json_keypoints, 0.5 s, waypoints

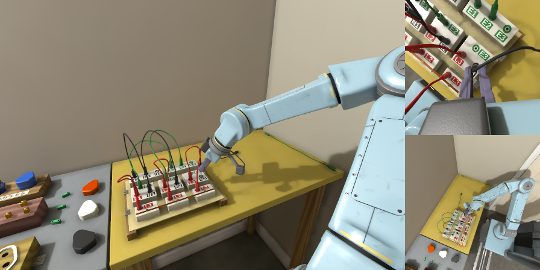R 468 10 87, 36 43 -83, 77 -64 0, 10. Camera 0 198 426, 84 -35 -41, -39 -92 -4
{"arm": {"points": [425.6, -41.8, 186.7, 456.7, 19.8, 87.4, 480.1, 0.6, 87.4]}}

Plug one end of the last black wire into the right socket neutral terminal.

{"arm": {"points": [425.3, -41.2, 161.1, 460.2, 17.2, 61.7, 475.9, 4.2, 61.7]}}
